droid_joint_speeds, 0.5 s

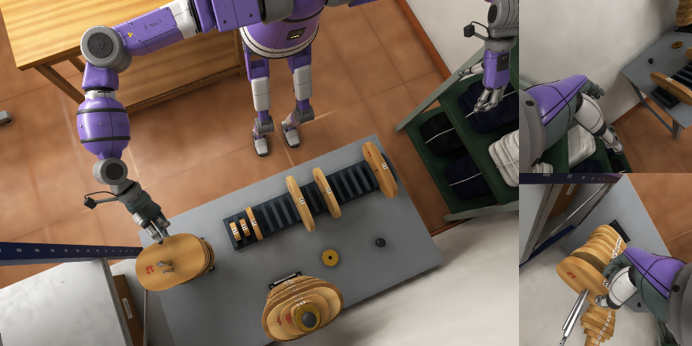R joints 70 89 -68 79 -36 34 -67, 528 -525 302, 93 38 1, 1 0 -100, 34, tips 15 21 124, 24 72 125, 6 68 125, -10 40 66. L joints 91 109 -74 125 82 -50 21, 365 428 323, 0 0 -100, -100 0 0, 96, tips 15 12 123, 21 -106 124, 4 -106 125, -13 -107 122. Torso joints 477. Base. Camera 630 -283 1187, -23 6 -97, 28 96 0

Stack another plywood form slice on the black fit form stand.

[-0.10, 0.19, -0.09, 0.19, 0.27, -0.10, -0.18, 0.62, 0.000, 0.000, 0.000, 0.000, 0.000, 0.000, 0.000, 0.003, 0.000, 0.000, 0.000, 0.000, 0.00, 0.01, 0.00, 0.00, 0.00, 0.00, -0.01, 0.00, 0.000, 0.000, 0.000, 0.000, 0.000, 0.000, 0.000, 0.000, 0.000, 0.000, 0.000, 0.000, 0.000, 0.000, 0.000, 0.000]
